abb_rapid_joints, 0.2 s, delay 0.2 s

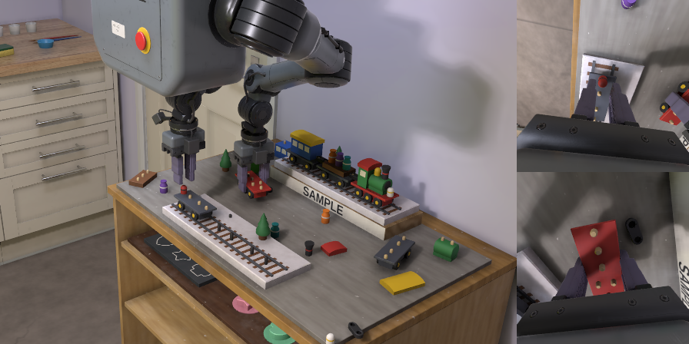R joints 63 -17 -111 62 -67 -17 -86, 334 143 52, 0 0 -100, 97 -23 0, 50. L joints 65 36 -124 137 -69 -49 99, 141 176 114, 0 0 -100, 100 0 0, 24. Torso joints 760. Base. Camera -706 -1137 871, 58 70 -43, 78 -62 4
T_ROB_R: MoveAbsJ [63.5,-17.5,-111.4,62.2,-67.0,-16.7,-85.8], vmax, fine, tool0;
T_ROB_R: g_MoveTo 49.6;
T_ROB_L: MoveAbsJ [64.5,35.6,-123.9,137.1,-69.2,-49.1,98.5], vmax, fine, tool0;
T_ROB_L: g_MoveTo 23.6;
Set_torso [759.8];
Set_base [0.0,0.0,0.0];

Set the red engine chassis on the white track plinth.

T_ROB_R: MoveAbsJ [63.5,-5.7,-106.4,84.4,-74.0,-24.8,-42.9], vmax, fine, tool0;
T_ROB_R: g_MoveTo 41.7;
T_ROB_L: MoveAbsJ [69.4,45.7,-121.9,135.4,-64.1,-42.4,83.8], vmax, fine, tool0;
T_ROB_L: g_MoveTo 44.6;
